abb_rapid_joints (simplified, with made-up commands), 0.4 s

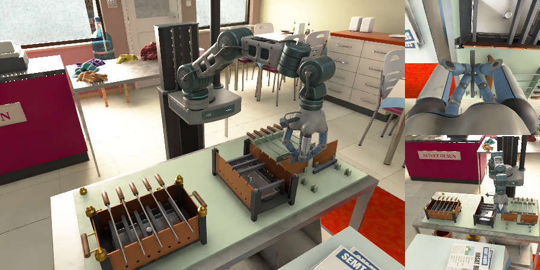R joints 32 -45 47 57 1 76 -123, 692 24 162, 0 0 -100, -71 71 0, 13, tips 0 -16 156, 16 0 156, 0 16 157, -16 0 157. Torso joints 576. Base. Camera 1156 -561 623, -78 40 -49, 48 88 -3
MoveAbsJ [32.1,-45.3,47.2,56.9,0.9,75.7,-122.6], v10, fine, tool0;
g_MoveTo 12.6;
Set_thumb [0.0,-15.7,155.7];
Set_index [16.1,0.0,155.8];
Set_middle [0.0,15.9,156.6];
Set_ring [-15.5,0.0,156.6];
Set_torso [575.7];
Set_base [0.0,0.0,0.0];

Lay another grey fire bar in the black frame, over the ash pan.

MoveAbsJ [46.3,-50.6,42.1,66.0,0.4,71.8,-129.2], v300, fine, tool0;
g_MoveTo 0.0;
Set_thumb [0.0,-1.8,148.5];
Set_index [-6.1,0.0,142.2];
Set_middle [0.0,-9.6,141.2];
Set_ring [10.2,0.0,140.6];
Set_torso [576.6];
